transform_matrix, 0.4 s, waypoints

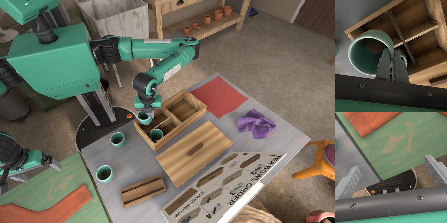R 569 -115 173, 0 0 -100, 0 -100 0, 110. L 440 340 144, -1 0 -100, 30 95 0, 6. Base. Camera 919 275 800, -58 18 -80, 33 94 -3
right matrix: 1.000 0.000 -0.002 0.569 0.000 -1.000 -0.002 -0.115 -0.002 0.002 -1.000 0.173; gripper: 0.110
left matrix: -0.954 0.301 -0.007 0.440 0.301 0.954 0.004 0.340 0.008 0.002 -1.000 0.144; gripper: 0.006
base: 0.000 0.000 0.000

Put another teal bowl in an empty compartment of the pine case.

left matrix: -0.953 0.301 -0.025 0.439 0.302 0.953 -0.024 0.337 0.016 -0.030 -0.999 0.114; gripper: 0.000
